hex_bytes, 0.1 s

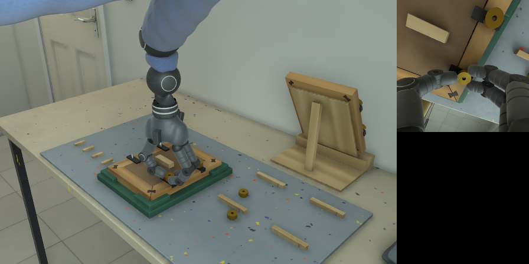R -82 551 856, 0 100 0, 90 0 -45, 15, tips 0 -20 158, 15 17 159, -15 18 160. Base. Camera 614, -1 44 90, 100 1 0

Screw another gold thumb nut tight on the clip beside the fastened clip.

80680180080980BA4FFFF80080D7FA8007F37F58007EF7F4800800800
